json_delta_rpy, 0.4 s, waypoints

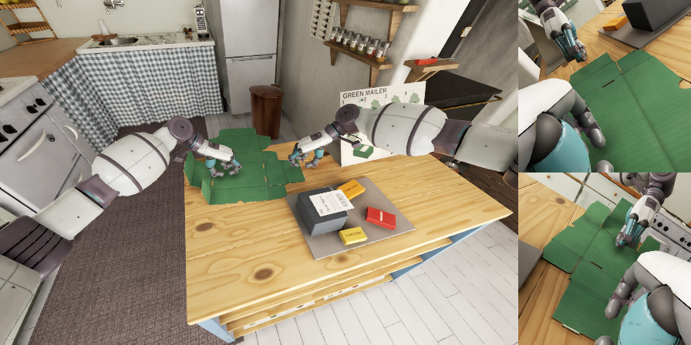R 748 -319 22, 2 16 -99, 15 97 16, 13, tips 24 35 133, 26 82 135, 9 54 93. L 785 -11 9, -1 -11 -99, 6 99 -11, 8, tips 24 -38 133, 26 -78 135, 9 -55 93. Base. Head -13 45. Camera 221 -18 572, 69 -16 -71, -22 -97 0

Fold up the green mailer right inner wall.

{"right": {"position": {"x": 1.3, "y": 13.0, "z": -23.1}, "rotation": {"roll": 0.0, "pitch": -0.2, "yaw": 0.0}, "thumb": {"thumb_x": -0.2, "thumb_y": 0.6, "thumb_z": 0.2}, "index": {"index_x": -0.4, "index_y": -1.0, "index_z": 0.5}, "middle": {"middle_x": 0.0, "middle_y": 0.0, "middle_z": 0.2}}, "left": {"position": {"x": 0.8, "y": 0.0, "z": -18.9}, "rotation": {"roll": 0.0, "pitch": -0.1, "yaw": 0.1}, "grip": 0.07, "thumb": {"thumb_x": 0.1, "thumb_y": 0.0, "thumb_z": 0.0}, "index": {"index_x": 0.5, "index_y": 0.7, "index_z": 0.0}, "middle": {"middle_x": 0.0, "middle_y": 0.0, "middle_z": 0.1}}, "base": {"forward": 0.1, "left": -0.1, "turn_left": 0.0}, "head": {"pan": -0.2, "tilt": 0.0}}
